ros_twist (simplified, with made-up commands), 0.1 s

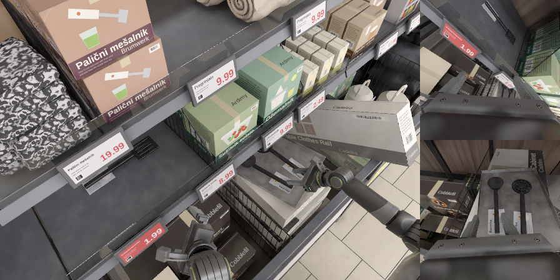R 546 -276 919, 72 22 -65, 29 -96 0, 50. L 543 229 1255, 71 -16 -69, 35 -76 54, 110. Camera 271 322 2039, 47 -34 -81, -65 -76 -6

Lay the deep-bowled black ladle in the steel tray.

finished: true
